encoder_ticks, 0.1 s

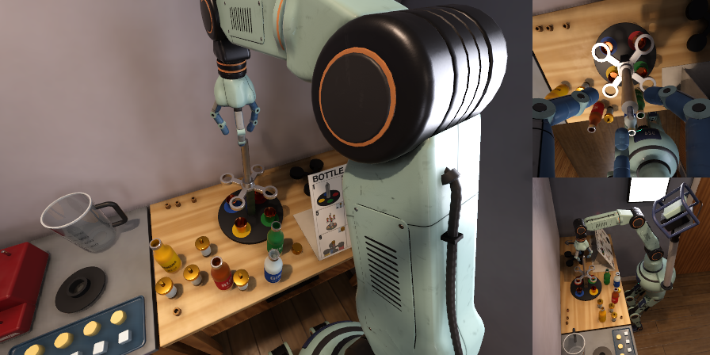R joints -7 17 73 0 83 137, 508 62 377, 0 1 -100, -64 -77 -1, 57, tips 0 -37 146, 32 18 146, -31 19 147. Torso joints 282. Base. Camera 45 179 712, 63 -26 -73, -39 -92 0
1968,2239,2879,2043,2989,3605,57,0,-37,146,32,18,146,-31,19,147,282,0,0,2048

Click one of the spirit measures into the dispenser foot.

1921,2273,2787,2037,3049,3651,58,0,-37,146,32,18,147,-32,19,147,282,0,0,2048
